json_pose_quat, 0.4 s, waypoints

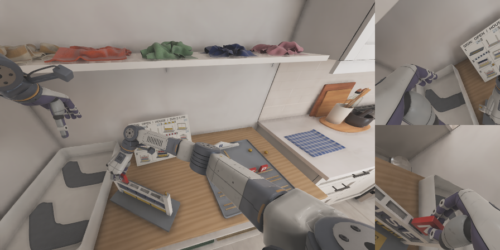R 570 130 210, 21 24 -95, -73 68 1, 7, tips 16 36 124, 24 58 125, 6 58 125, -10 43 56, -22 42 51. L 592 201 510, 0 0 -100, -100 0 0, 96, tips 15 12 123, 21 -106 124, 4 -106 125, -13 -107 122, -28 -104 102. Base. Head -22 35. Camera 132 -32 745, 76 -30 -57, -37 -93 0
{"right": {"position": [0.570, 0.130, 0.210], "rotation": [0.144, -0.394, 0.905, 0.068], "gripper": 0.007, "thumb": [0.016, 0.036, 0.124], "index": [0.024, 0.058, 0.125], "middle": [0.006, 0.058, 0.125], "ring": [-0.010, 0.043, 0.056], "little": [-0.022, 0.042, 0.051]}, "left": {"position": [0.592, 0.201, 0.510], "rotation": [0.001, 0.707, -0.707, 0.000], "gripper": 0.096, "thumb": [0.015, 0.012, 0.123], "index": [0.021, -0.106, 0.124], "middle": [0.004, -0.106, 0.125], "ring": [-0.013, -0.107, 0.122], "little": [-0.028, -0.104, 0.102]}, "base": [0.000, 0.000, 0.000], "head": [-0.377, 0.612]}

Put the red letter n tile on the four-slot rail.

{"right": {"position": [0.570, 0.130, 0.199], "rotation": [0.144, -0.400, 0.902, 0.069], "gripper": 0.000, "thumb": [0.017, 0.048, 0.120], "index": [0.023, 0.053, 0.123], "middle": [0.006, 0.053, 0.123], "little": [-0.021, 0.041, 0.052]}, "left": {"position": [0.592, 0.200, 0.510]}}
